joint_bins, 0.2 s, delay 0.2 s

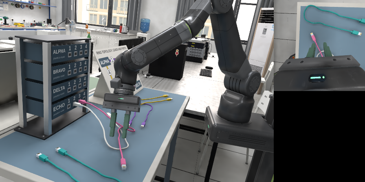R joints -44 51 67 25 50 -60, 511 456 80, -5 40 -91, 100 0 -5, 27. Torso joints 480. Camera 374 1061 414, 15 -94 -29, -98 -18 11

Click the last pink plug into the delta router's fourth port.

129 134 124 145 134 95 64 128
